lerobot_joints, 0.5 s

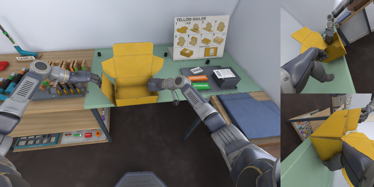R joints 31 44 -59 60 77 -47 -112, 648 -103 783, 69 6 -72, -11 99 -2, 3, tips 14 34 124, 19 52 125, 4 52 124, -13 52 122, -28 50 109. L joints 53 63 -71 63 107 -74 -76, 563 231 882, 12 -25 -96, -27 92 -28, 61, tips 14 -9 124, 21 -85 126, 4 -85 125, -12 -86 122, -27 -86 110. Torso joints 544. Base. Camera 106 -2 1400, 62 -3 -78, -4 -100 0
{"right_j1.pos": 31.0, "right_j2.pos": 44.0, "right_j3.pos": -59.2, "right_j4.pos": 60.3, "right_j5.pos": 77.2, "right_j6.pos": -46.5, "right_j7.pos": -112.0, "right_grip.pos": 4, "right_thumb_x.pos": 13.8, "right_thumb_y.pos": 33.9, "right_thumb_z.pos": 124.0, "right_index_x.pos": 18.7, "right_index_y.pos": 52.2, "right_index_z.pos": 125.0, "right_middle_x.pos": 4.0, "right_middle_y.pos": 52.4, "right_middle_z.pos": 124.3, "right_ring_x.pos": -12.8, "right_ring_y.pos": 51.8, "right_ring_z.pos": 121.9, "right_little_x.pos": -28.4, "right_little_y.pos": 50.4, "right_little_z.pos": 109.4, "left_j1.pos": 52.8, "left_j2.pos": 63.0, "left_j3.pos": -70.7, "left_j4.pos": 62.9, "left_j5.pos": 107.2, "left_j6.pos": -73.6, "left_j7.pos": -75.5, "left_grip.pos": 63, "left_thumb_x.pos": 14.4, "left_thumb_y.pos": -9.1, "left_thumb_z.pos": 124.2, "left_index_x.pos": 20.9, "left_index_y.pos": -84.7, "left_index_z.pos": 125.5, "left_middle_x.pos": 3.7, "left_middle_y.pos": -84.6, "left_middle_z.pos": 124.9, "left_ring_x.pos": -12.4, "left_ring_y.pos": -85.6, "left_ring_z.pos": 121.7, "left_little_x.pos": -27.3, "left_little_y.pos": -85.8, "left_little_z.pos": 110.2, "t1.pos": 544.4, "forward.pos": 0.0, "left.pos": 0.0, "turn_left.pos": 0.0}

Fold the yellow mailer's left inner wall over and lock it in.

{"right_j1.pos": 30.9, "right_j2.pos": 42.4, "right_j3.pos": -58.9, "right_j4.pos": 59.4, "right_j5.pos": 78.3, "right_j6.pos": -44.9, "right_j7.pos": -116.0, "right_grip.pos": 0, "right_thumb_x.pos": 18.1, "right_thumb_y.pos": 69.0, "right_thumb_z.pos": 107.1, "right_index_x.pos": 19.8, "right_index_y.pos": 33.8, "right_index_z.pos": 116.4, "right_middle_x.pos": 4.6, "right_middle_y.pos": 44.6, "right_middle_z.pos": 120.4, "right_ring_x.pos": -12.1, "right_ring_y.pos": 47.9, "right_ring_z.pos": 120.0, "right_little_x.pos": -26.9, "right_little_y.pos": 48.5, "right_little_z.pos": 108.7, "left_j1.pos": 44.8, "left_j2.pos": 60.6, "left_j3.pos": -69.3, "left_j4.pos": 64.1, "left_j5.pos": 105.7, "left_j6.pos": -65.1, "left_j7.pos": -83.0, "left_grip.pos": 63, "left_thumb_x.pos": 14.6, "left_thumb_y.pos": -9.0, "left_thumb_z.pos": 124.2, "left_index_x.pos": 20.9, "left_index_y.pos": -85.1, "left_index_z.pos": 125.5, "left_middle_x.pos": 4.7, "left_middle_y.pos": -84.5, "left_middle_z.pos": 125.9, "left_ring_x.pos": -12.4, "left_ring_y.pos": -86.0, "left_ring_z.pos": 121.7, "left_little_x.pos": -27.4, "left_little_y.pos": -88.6, "left_little_z.pos": 109.3, "t1.pos": 543.2, "forward.pos": 0.1, "left.pos": -0.1, "turn_left.pos": 0.0}
